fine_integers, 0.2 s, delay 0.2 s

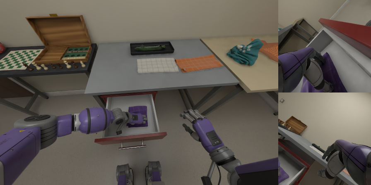R 287 -218 851, 66 14 -74, 73 15 67, 34, tips 15 22 125, 21 71 125, 4 72 125, -13 72 122. L 382 -15 586, 18 -3 -98, 1 100 -3, 70, tips 15 -4 124, 22 -89 125, 4 -89 125, -12 -89 121. Base. Head -5 55. Camera 170 -6 1260, 57 -5 -82, -9 -100 0
28725,-21804,85129,16219,19951,7682,3443,1530,2188,12457,2129,7084,12487,390,7177,12478,-1270,7172,12183,38170,-1504,58621,65,29578,-414,7021,1539,-396,12419,2158,-8911,12520,394,-8925,12513,-1228,-8936,12137,0,0,0,-859,9582

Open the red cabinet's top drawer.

28749,-21807,85123,16219,19953,7681,3439,1542,2116,12420,2127,7089,12484,388,7182,12474,-1267,7213,12186,39985,-1650,58372,58,29201,-467,6842,1439,-596,12519,2058,-8911,12520,397,-8943,12515,-1225,-8955,12137,17,-13,0,-863,9581
